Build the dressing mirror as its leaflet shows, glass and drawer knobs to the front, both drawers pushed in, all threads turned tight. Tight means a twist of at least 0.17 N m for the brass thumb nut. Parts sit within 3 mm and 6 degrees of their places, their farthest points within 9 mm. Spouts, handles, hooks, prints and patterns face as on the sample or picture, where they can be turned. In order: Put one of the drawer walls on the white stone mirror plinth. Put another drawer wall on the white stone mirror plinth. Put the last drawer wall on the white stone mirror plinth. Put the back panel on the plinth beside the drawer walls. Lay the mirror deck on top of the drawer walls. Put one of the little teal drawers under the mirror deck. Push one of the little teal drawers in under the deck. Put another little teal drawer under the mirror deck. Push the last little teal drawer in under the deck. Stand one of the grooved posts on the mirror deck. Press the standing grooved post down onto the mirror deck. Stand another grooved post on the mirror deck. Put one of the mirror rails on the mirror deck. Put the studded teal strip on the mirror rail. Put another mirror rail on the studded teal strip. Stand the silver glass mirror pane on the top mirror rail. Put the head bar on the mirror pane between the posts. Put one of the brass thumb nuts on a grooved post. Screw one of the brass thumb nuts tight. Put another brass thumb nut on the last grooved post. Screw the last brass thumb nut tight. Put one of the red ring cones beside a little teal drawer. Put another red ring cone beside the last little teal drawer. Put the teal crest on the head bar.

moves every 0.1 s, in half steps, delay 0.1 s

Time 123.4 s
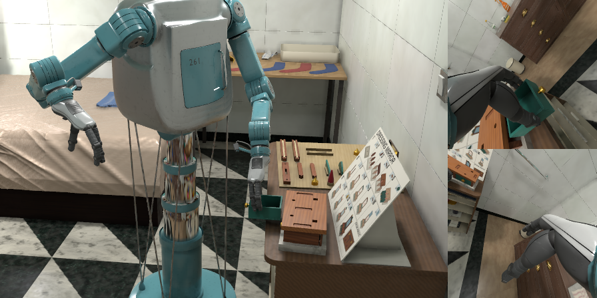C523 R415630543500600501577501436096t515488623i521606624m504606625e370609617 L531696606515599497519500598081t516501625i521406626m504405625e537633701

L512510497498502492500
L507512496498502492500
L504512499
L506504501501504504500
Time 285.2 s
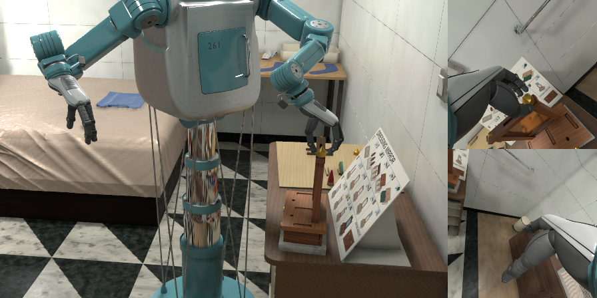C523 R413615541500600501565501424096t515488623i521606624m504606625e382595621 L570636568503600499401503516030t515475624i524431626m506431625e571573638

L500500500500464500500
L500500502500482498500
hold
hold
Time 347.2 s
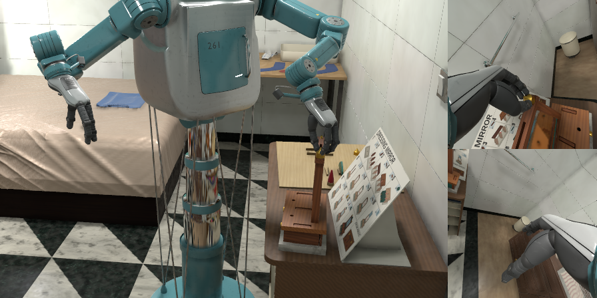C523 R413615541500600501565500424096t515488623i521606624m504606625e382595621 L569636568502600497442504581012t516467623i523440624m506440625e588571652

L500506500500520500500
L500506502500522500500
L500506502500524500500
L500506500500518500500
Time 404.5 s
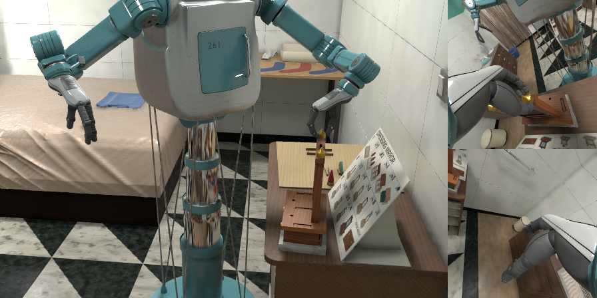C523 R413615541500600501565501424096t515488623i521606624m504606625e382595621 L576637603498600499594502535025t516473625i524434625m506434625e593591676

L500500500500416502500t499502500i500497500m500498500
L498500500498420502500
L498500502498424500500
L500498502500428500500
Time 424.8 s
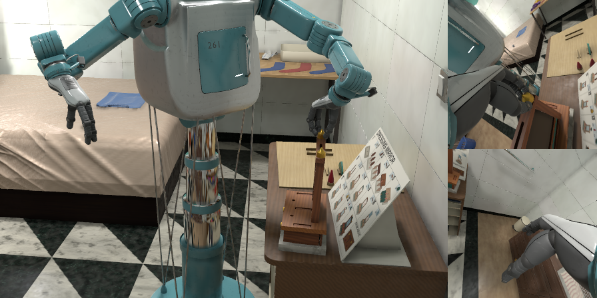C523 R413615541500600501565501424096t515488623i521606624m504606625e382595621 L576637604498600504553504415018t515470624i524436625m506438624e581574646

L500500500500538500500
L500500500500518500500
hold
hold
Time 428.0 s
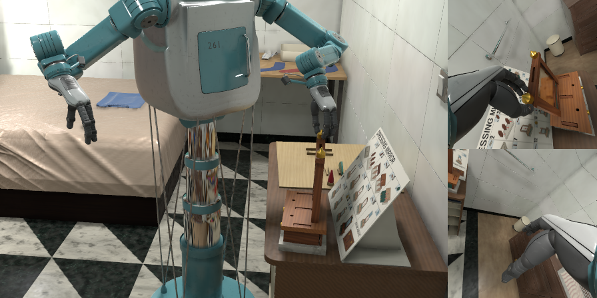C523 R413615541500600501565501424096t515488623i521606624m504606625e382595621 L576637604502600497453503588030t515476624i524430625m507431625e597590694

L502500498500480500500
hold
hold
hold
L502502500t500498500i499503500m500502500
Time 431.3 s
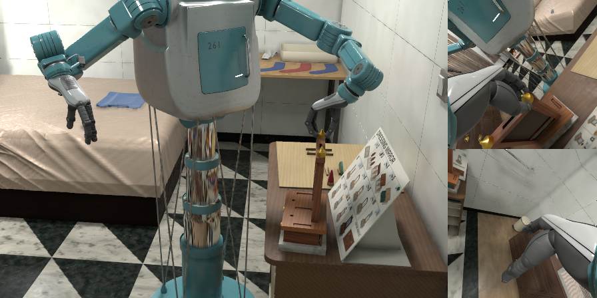C523 R413615541500600501565501424096t515488623i521606624m504606625e382595621 L576637604497600501590504458018t515470624i524436626m506438624e591576658

L500500500500586500500
L500500500500584498500
L500500502500578498500
L500500500500560500500
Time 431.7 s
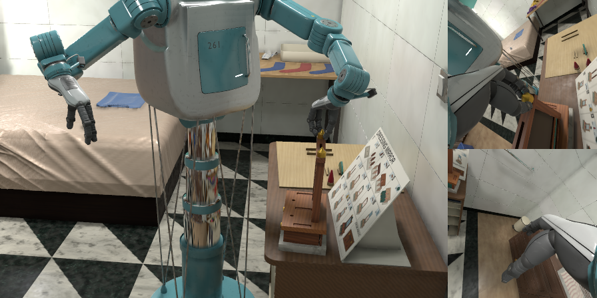C523 R413615541500600501565501424096t515488623i521606624m504606625e382595621 L576637604499600503543504410018t515470624i524437626m506438624e580572644

L500500500500540500500
L500500500500520500500
hold
hold
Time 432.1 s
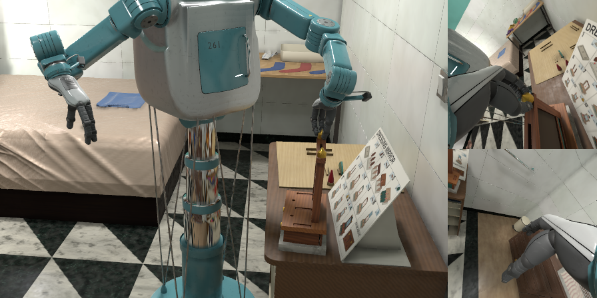C523 R413615541500600501565501424096t515488623i521606624m504606625e382595621 L576637604499600504526504403018t514470624i524437626m506438624e578571643

L500500502500488500500t502493499i499505499
L500500502500472500500t501498500i500502500m500501500
L502498502500450500500t500501500i500499500m500499500
L502498500500430500500i500498500m500498500e523504522
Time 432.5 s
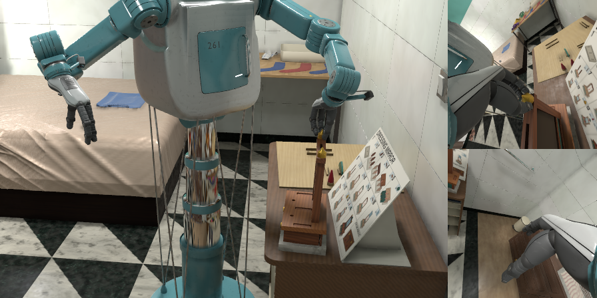C523 R413615541500600501565501424096t515488623i521606624m504606625e382595621 L576637604499600504539504408019t514471625i524437626m506438624e579572644

L502500500500418500500t501501500i500497500m500497500
L502500502500414500500t501502500i500497500m500497500
L500500502498414500500t501504500i500496500m500497500e557510563
L500500500498414500500t500503500
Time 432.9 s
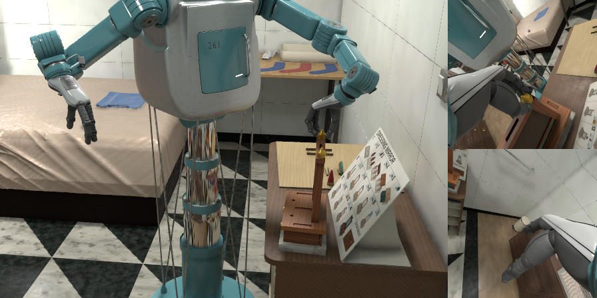C523 R413615541500600501565501424096t515488623i521606624m504606625e382595621 L577637604498600503584504445024t514473625i524433626m506434624e586574651

L500500500500414500500i500497500
L500500502500412500500m500498501
L500498502498412500500
L500498502498414500500t501500500i499500500
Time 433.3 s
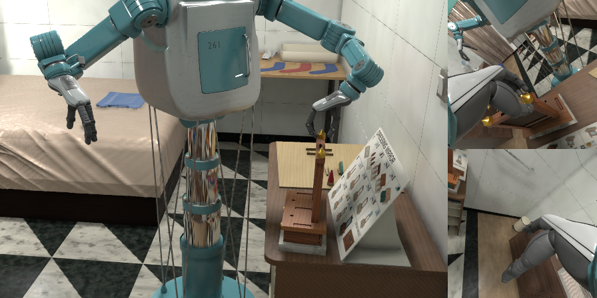C523 R413615541500600501565501424096t515488623i521606624m504606625e382595621 L577637604497600501600502506030t514476625i524430626m506432625e596577667

L500500502498416500500e530498583
L498500500498418502500m501499500
L498500500498426502500
L498500500500432500500
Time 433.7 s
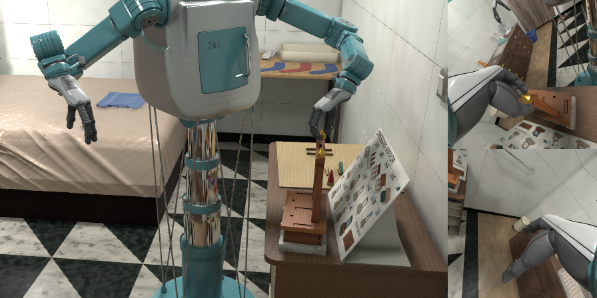C523 R413615541500600501565500424096t515488623i521606624m504606625e382595621 L577637604498600498579503562030t515476625i523430626m506431625e603577685

L500500500500438500500
L500500500500444500500
L498502500500448502500
L498502500500450502500
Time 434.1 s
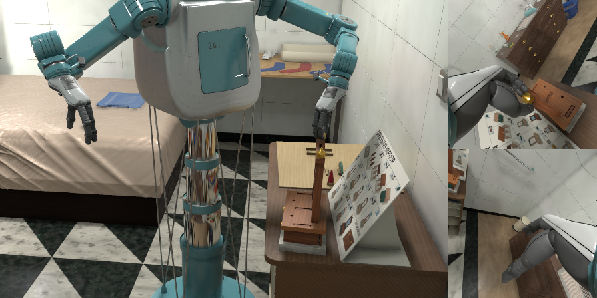C523 R413615541500600501565501424096t515488623i521606624m504606625e382595621 L577637604499600497541503591030t515476625i523430626m507431625e605576695

L498500500500448500500
L500500500500444500500
L500500500500440500500
L500500500500434500500
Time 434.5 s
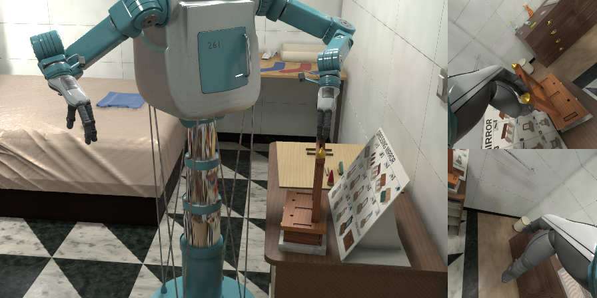C523 R413615541500600501565501424096t515488623i521606624m504606625e382595621 L577637604500600497507503600030t515476625i523430626m507431625e604579697

L500498498500428498500
L502498498498428498500
L500498498498442498500e482528473
L500500500500462500500
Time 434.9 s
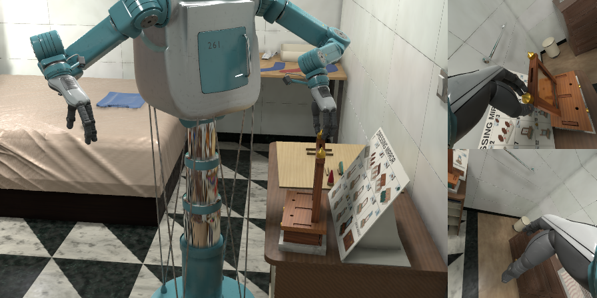C523 R413615541500600501565501424096t515488623i521606624m504606625e382595621 L576637604502600497455503589030t515476625i523430626m507431625e598588693

L500500500500482500500
hold
hold
L502500500t500497500i500504500m500503500
L503502497500502500500t500495500i500507500m500505500
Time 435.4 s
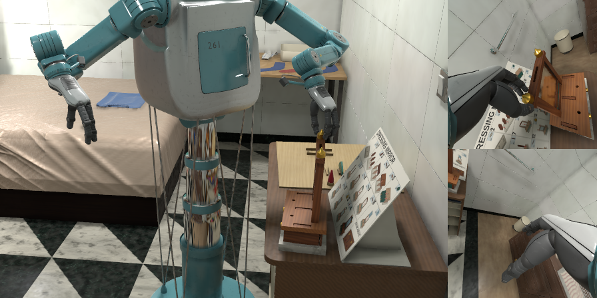C523 R413615541500600501565501424096t515488623i521606624m504606625e382595621 L577637604502600497448504585030t515476625i523430626m507431625e598589692

Lt500495500
L502500500500504500500t500495500i500506499m500505500
L500500500500506500500t500501500i500502499m500505500
L500500500500508500500t500496499i500504499m500501500
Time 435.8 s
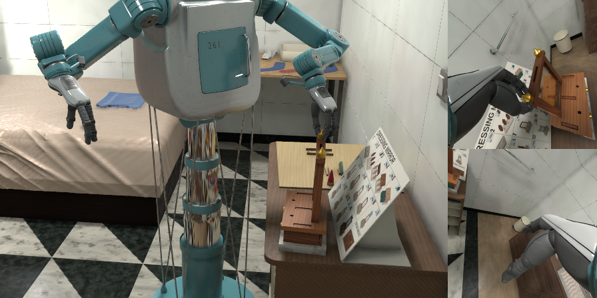C523 R413615541500600501565501424096t515488623i521606624m504606625e382595621 L577637604502600497449503586021t515472625i524436626m507436625e598589692

L500500500500514500500t500491498i500505499m499501499
L500500502500526500500t500489497i499506499
L500502502500546500500t500492498i499505499m500501499
L498502500500564500500t500492498i499507498m500503499
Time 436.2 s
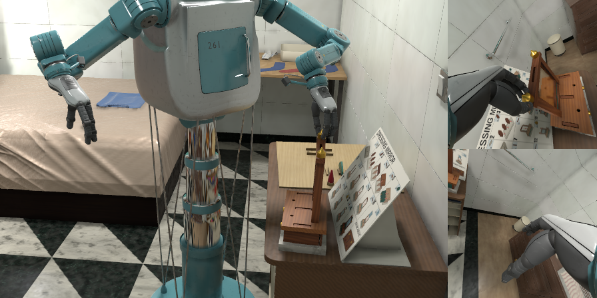C523 R413615541500600501565501424096t515488623i521606624m504606625e382595621 L577637604502600497459503591019t515471624i524437626m506437625e599587694

L498502500502570500500t501492498
L500502500500568502500t501490498i499508498
L500500502500562502500t501489497m500503499
L500500502500556500500i498508498
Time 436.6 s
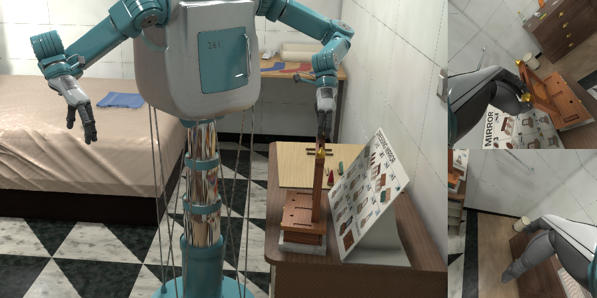C523 R413615541500600501565501424096t515488623i521606624m504606625e382595621 L577638604500600497506503600018t515470624i524437626m506438625e603580697

L500500500500552500500t500491498
L500500500500550500500t500490498
L500500500500550500500t500493498i499507498m500502499
L498500500500550500500
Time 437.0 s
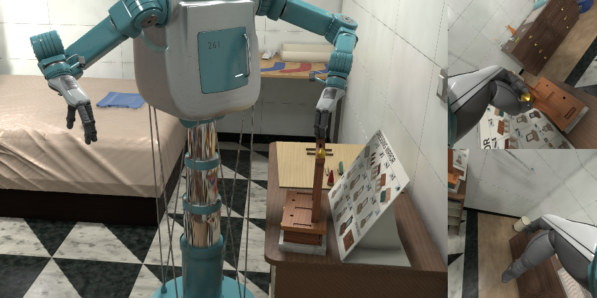C523 R413615541500600501565501424096t515488623i521606624m504606625e382595621 L577638604499600497543503590017t515470624i524437626m506438625e605575694

L498500500500554500500
L498500500500558500500
L500500502500566500500
L500500502500572500500e486498435
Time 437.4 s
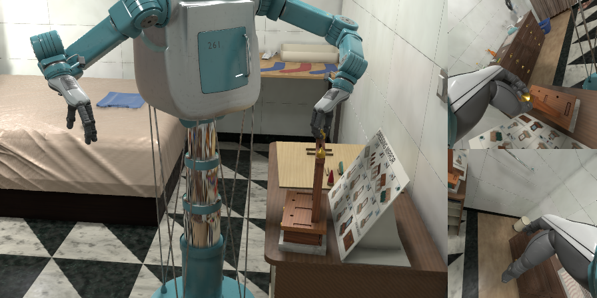C523 R413615541500600501565501424096t515488623i521606624m504606625e382595621 L576638604498600498574503567018t515470624i524437626m506438625e604576688

L500500500500580500500
L500500500500584500500
L500500500500586500500
L500500500502586498500t502492498
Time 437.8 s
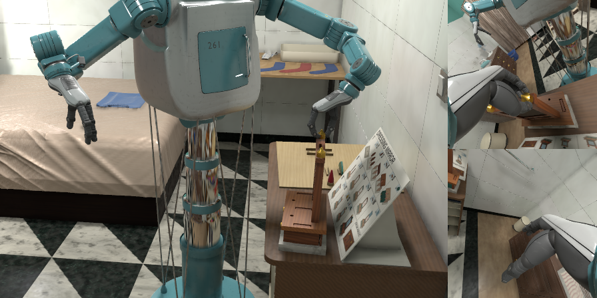C523 R414615541500600501565501424096t515488623i521606624m504606625e382595621 L576638604496600500600504509018t515470624i524437626m506438625e597576668

L500500500502586498500m500502500
L500500500500586498500i499507498
L500500500500586500500e448480429
L500500500500586500500
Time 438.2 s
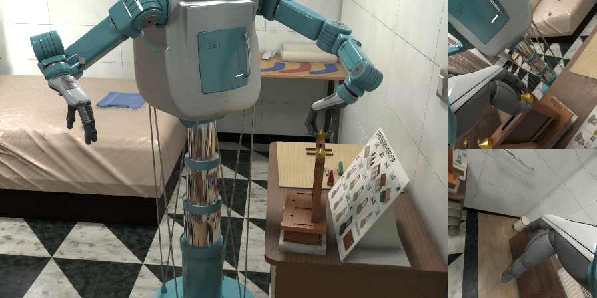C523 R413615541500600501565501424096t515488623i521606624m504606625e382595621 L576638604497600502589504455018t515470624i524437626m506438625e589574655

L500498500500586498500
L500498500500584498500
L500500500500582500500
L500500500500576500500
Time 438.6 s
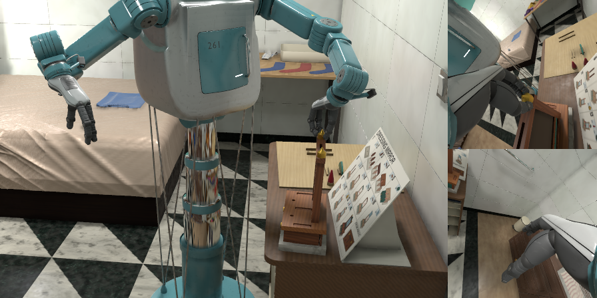C523 R413615541500600501565501424096t515488623i521606624m504606625e382595621 L576638604499600503546503411018t515471624i524437626m506438625e580571645

L500498500500558500500
L500498500500536500500e499488494
L500500500500518500500
hold
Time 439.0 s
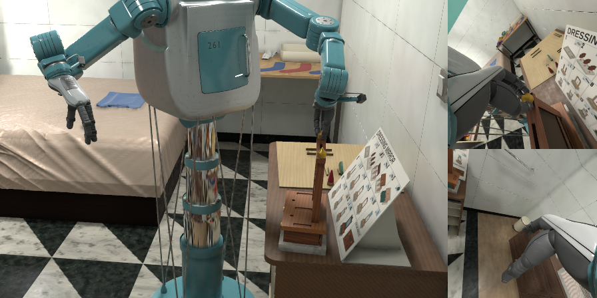C523 R413615541500600501565501424096t515488623i521606624m504606625e382595621 L576638604500600504505504400018t516471624i524437626m506438625e578570642

hold
hold
hold
L500498500500488500500t500496499i499503499m500501500
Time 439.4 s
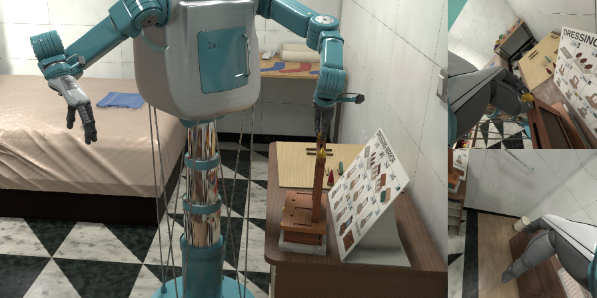C523 R413615541500600501565501424096t515488623i521606624m504606625e382595621 L576638604500600504502504400018t516470624i524437626m506438625e578569642

L500498500500474500500t500501500i500501500m500501500
L502498500500452500500i500499500m500499500
L504498499500434500500t500501500i500498500m500498500
L502498500500422500500t501502500i500497500m500497500
